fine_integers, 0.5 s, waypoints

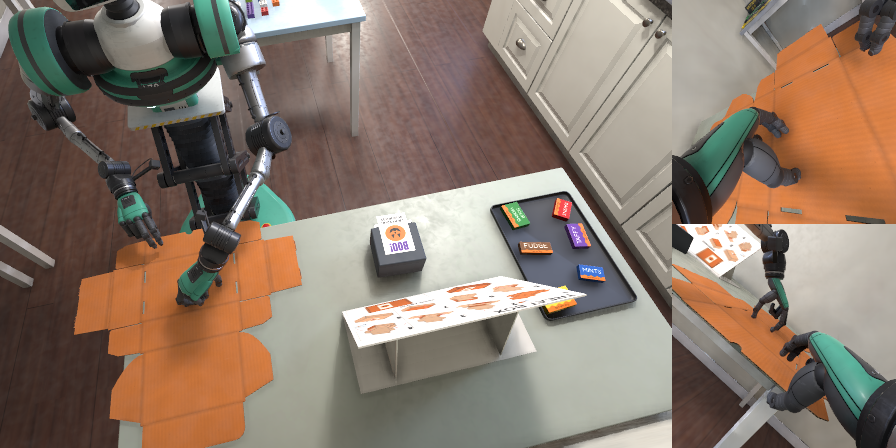R 388 -106 17, 53 17 -83, 79 25 56, 62, tips 15 9 124, 24 85 125, 6 85 125, -10 40 66, -21 39 59. L 580 18 18, 1 0 -100, -33 94 -1, 59, tips 15 -10 125, 23 -83 126, 6 -84 125, -10 -40 66, -21 -39 59. Base. Camera 1010 297 927, -51 9 -86, 23 97 -4
38824,-10574,1726,16073,21835,6687,6162,1517,861,12437,2365,8525,12539,597,8521,12522,-1014,3979,6591,-2140,3893,5922,58045,1814,1752,-5303,30898,-74,5916,1497,-950,12462,2350,-8290,12593,592,-8443,12543,-969,-3964,6628,-2113,-3893,5922,0,0,0

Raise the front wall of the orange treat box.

42092,-10629,635,16084,21842,6662,6147,1532,869,12435,2361,8490,12539,593,8532,12524,-1025,4015,6606,-2114,3889,5905,57970,1922,734,-5330,30956,181,6224,1529,-969,12435,2412,-8711,12539,591,-8703,12597,-976,-3973,6623,-2096,-3890,5905,-1,0,-1
